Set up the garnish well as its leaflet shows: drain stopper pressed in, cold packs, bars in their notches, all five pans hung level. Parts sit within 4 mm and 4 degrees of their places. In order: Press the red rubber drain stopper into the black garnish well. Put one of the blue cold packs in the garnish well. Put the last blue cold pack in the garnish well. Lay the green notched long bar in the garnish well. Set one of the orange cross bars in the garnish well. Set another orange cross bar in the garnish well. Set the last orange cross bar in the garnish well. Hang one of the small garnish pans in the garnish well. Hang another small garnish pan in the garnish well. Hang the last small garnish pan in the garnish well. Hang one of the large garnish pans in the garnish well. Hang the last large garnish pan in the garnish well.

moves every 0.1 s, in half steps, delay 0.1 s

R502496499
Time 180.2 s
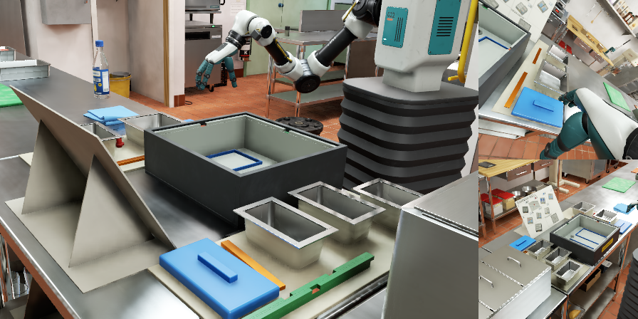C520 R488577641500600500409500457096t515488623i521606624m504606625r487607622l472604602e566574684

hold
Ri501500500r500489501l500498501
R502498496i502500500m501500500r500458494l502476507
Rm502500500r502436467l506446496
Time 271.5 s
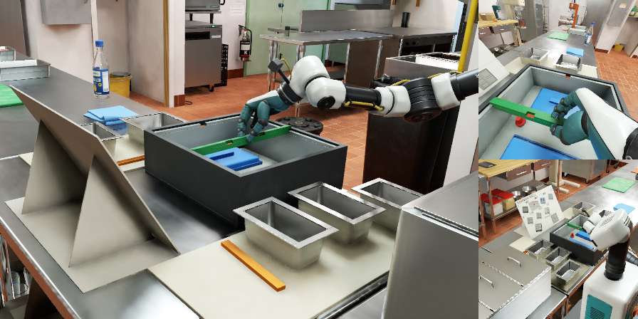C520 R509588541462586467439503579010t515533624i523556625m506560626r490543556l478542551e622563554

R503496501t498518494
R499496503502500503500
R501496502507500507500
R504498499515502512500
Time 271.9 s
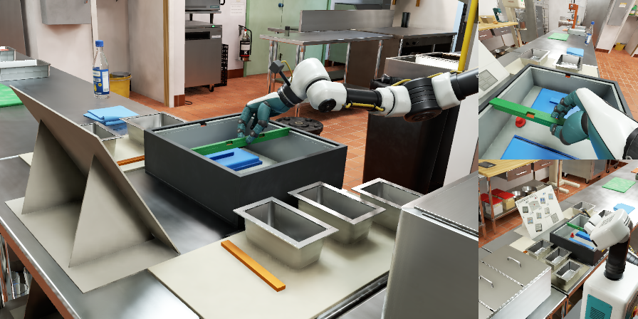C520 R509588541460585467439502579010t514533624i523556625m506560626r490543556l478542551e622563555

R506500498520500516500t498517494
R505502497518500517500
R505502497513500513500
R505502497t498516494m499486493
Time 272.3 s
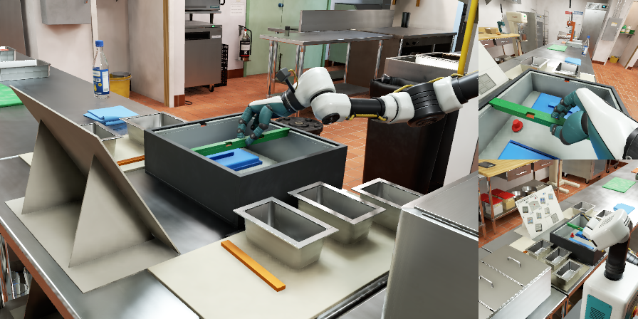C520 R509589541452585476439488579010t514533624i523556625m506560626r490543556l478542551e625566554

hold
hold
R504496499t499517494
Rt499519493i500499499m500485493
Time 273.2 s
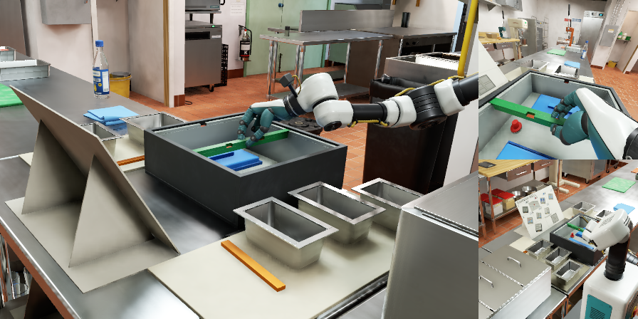C520 R509590541450584479440484578010t514533624i523556625m506560626r490543556l478542551e626568554

R502496499t499517494m498487494
Rt500506498i500499499m499495498
R502494499t500499500i500501500m500501500
Rt500497500i500504500m500503500
R503490498t500495500i500506501m500505500
R503478498t500489500i501515501m500511499r500498504l501498503
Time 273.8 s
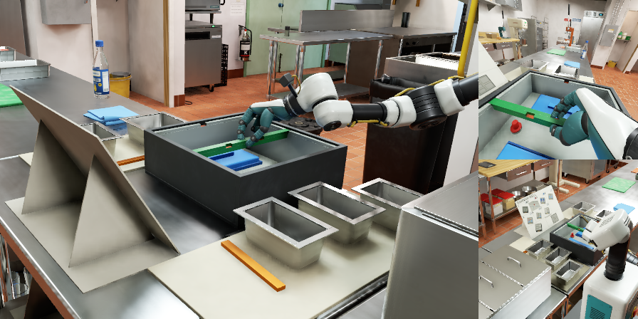C520 R509590541450584479440484578014t514531624i523557624m507562626r490543556l478542551e625568554

R503468501t500492500i500513500m500509499r500499504l500499503
R503460501i500509500m500505500r500498507l500499504
R503458501t501499500i500503500r500500504l500499502
R503458498t501500500r500500504l501497504
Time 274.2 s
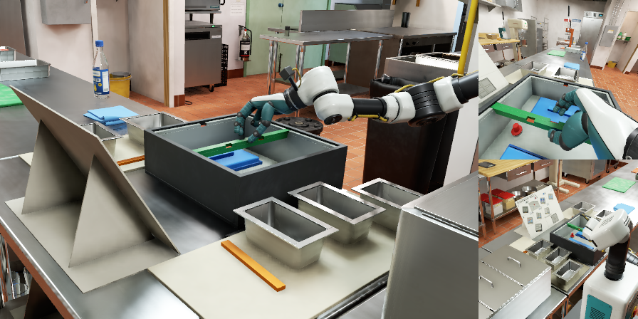C520 R509585541450584479440484578034t514522624i523571625m507572625r490541560l478541554e625565555

R503464498r500500502l501498503
R503478498r500500502l501499503
Rr500500502
hold
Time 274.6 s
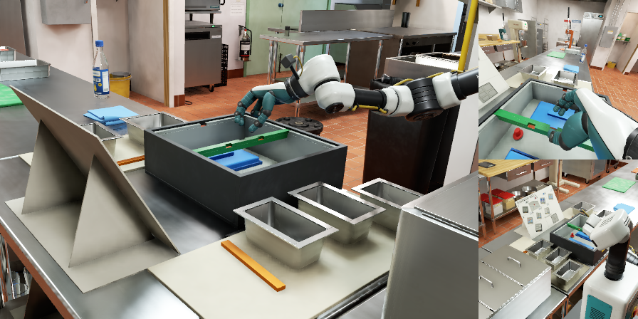C520 R509579541450584479440484578035t515522624i524572625m507571626r490541564l479538558e624563557

Rr500499501l500501501
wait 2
Rt500499501i500501501m500499499
Rt500492502i499510502m499491495
Rt500480502i496522502m498480479
Rt500472499i494528499m499474461
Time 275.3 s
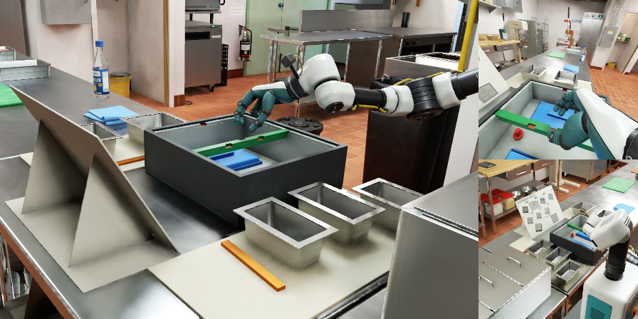C520 R509579541450584479440484578037t515520625i524574626m506569624r490540566l479539559e624563557

Rt500474497i493523496m501482460
Ri495513496
Ri497505498m501500487
Rm500500494
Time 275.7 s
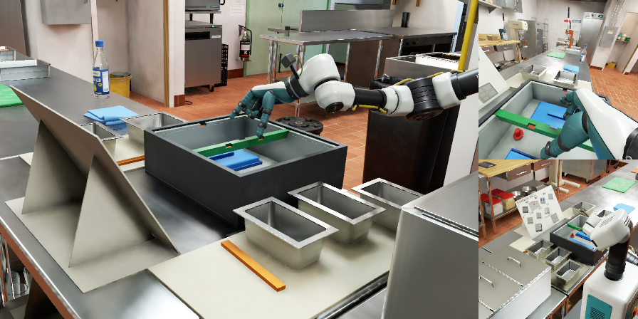C520 R509579541450584479440484578067t515490624i516602625m506543581r490540566l479539559e624563557

Rm500500496
R506494491502502496500t500511501i500488501
R512494475505506489500i500488501
R521494455507510481500t500513500i500487500
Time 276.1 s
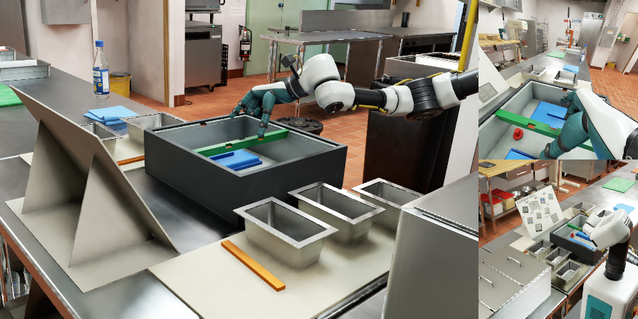C520 R509579541451584479440484579068t515490624i515602625m506544575r490540566l479539559e623563556

R527494439509512474500t500510496i500489489
R530492430512514471500t500511489i500487483
R533492423512514468500t501512483i501489484
R534492422511514466500t501510486i501490492
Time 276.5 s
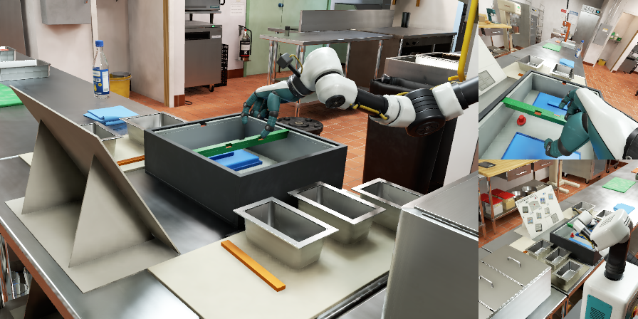C520 R514579531463592487444489582041t515507621i515582616m506544574r490540566l479539559e618568538

R535494423510514464500t501512492i501490498
R534494429509514467500t499504498i500498499
R532494433508512468500t501512497i502491496m500500498r500500498l500500498
R528494441507510474500t500502500i500498500m500500499r500500501l501500500
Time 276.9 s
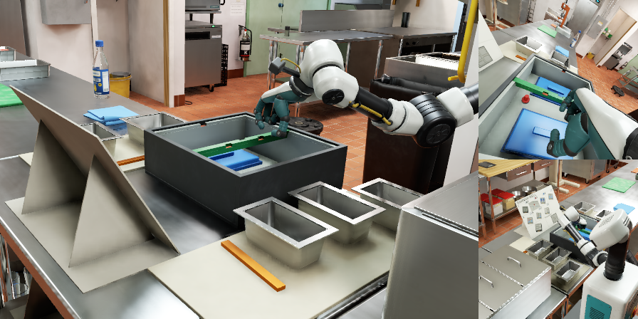C520 R521578516484599496451495587022t516520607i517571608m506544574r490540566l479539559e613565514

R522494454504508481500t501502500m500500501r500500501l500500501
R516494473503504486500m500500501r500500501
Rt501505498i501494498m500500499r500500499l500500499
R504496499t501513495i502487494m500500497r500500497l501500497
